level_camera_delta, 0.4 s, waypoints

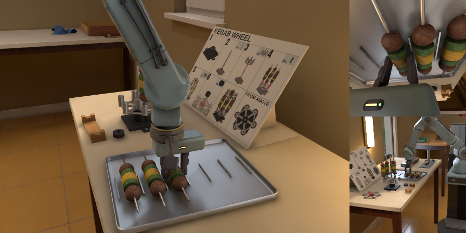R -11 361 490, 1 100 -1, -95 1 -32, 32. Base. Camera 390, 1 42 91, 100 -1 0

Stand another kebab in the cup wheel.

R458407529462488480468 B500500500
